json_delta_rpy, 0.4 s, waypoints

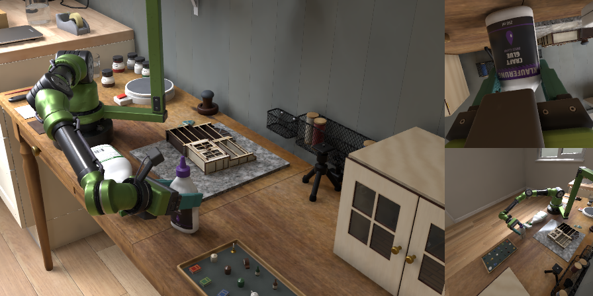R 360 372 90, -77 49 -40, -54 -84 0, 64. Camera 1289 593 712, -87 -13 -48, -15 99 1

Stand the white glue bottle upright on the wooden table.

{"arm": {"position": {"x": 0.3, "y": 0.0, "z": -4.9}, "rotation": {"roll": 0.1, "pitch": -0.6, "yaw": 0.2}, "grip": 0.86}}
